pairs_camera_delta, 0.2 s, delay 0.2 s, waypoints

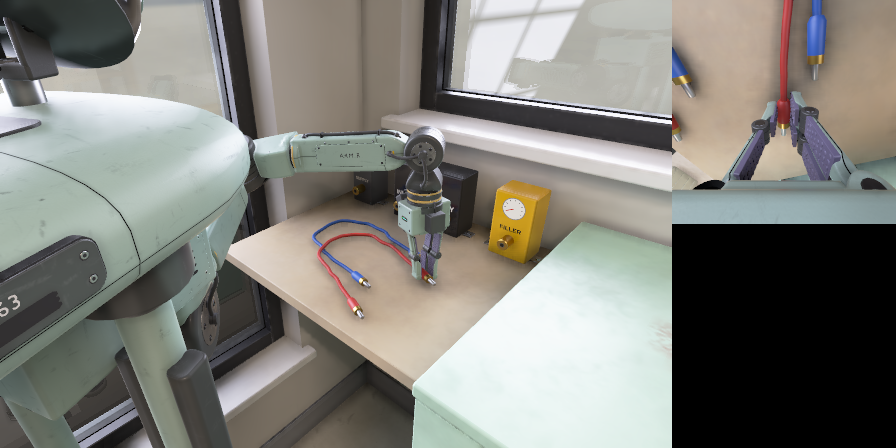R 174 89 850, 7 90 42, 92 -22 32, 15. Base. Camera 519, -5 -88 -48

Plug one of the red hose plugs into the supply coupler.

position x=-58 y=-51 z=+46 rotation rx=-1.3 ry=-25.5 rz=-14.4 grip=-15 | base forward=+1 left=+0 turn_left=+0.0
